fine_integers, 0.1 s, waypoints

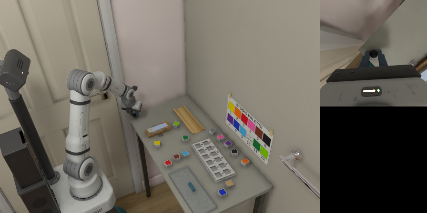R 475 276 833, 23 22 -95, 70 -71 0, 24. Base. Camera -29 -1069 2022, 35 70 -63, 87 -50 -7
47533,27598,83321,-27673,-11312,-4478,2400,0,0,0

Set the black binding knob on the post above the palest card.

47752,26097,86094,-28195,-10244,-4559,2114,14,0,0
